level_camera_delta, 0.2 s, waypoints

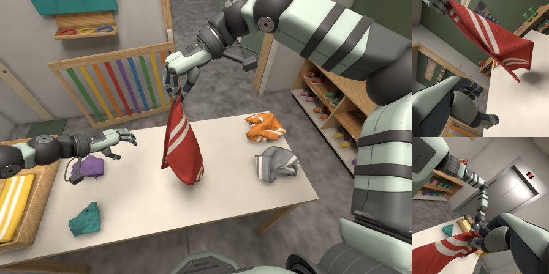R -65 271 325, -31 94 -15, -84 -34 -42, 0, tips 16 31 106, 18 44 106, 3 40 106, -11 39 102. L -256 493 331, 26 94 23, -72 35 -60, 53, tips 13 -6 105, 18 -72 106, 4 -72 105, -11 -72 102. Base. Head -10 52. Camera 693, 0 79 61, 100 0 0

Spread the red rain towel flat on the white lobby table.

R500500500t501534482i497480490m502489493r500500500 L501501499498498497500t500500500i500500500m500500500r500501500 E501500
